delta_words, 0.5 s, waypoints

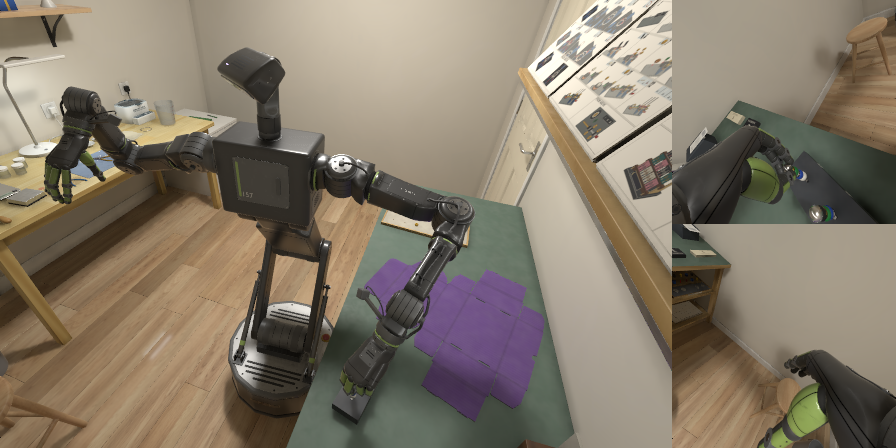R -646 493 761, 0 100 0, -23 0 -97, 96, tips 15 -12 123, 21 106 124, 4 106 125, -13 107 122, -28 104 102. L 93 742 382, 1 100 -1, 74 0 67, 1, tips 19 -40 122, 24 -61 126, 6 -51 121, -9 -40 60, -20 -40 55. Base. Camera 835, 4 60 80, 100 -6 0

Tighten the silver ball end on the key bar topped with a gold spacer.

R near 1t500500500 L up 1 tipaway 1 cw 46 close 1t495482492i497520492m500500501r499499496l500499497 B500500500
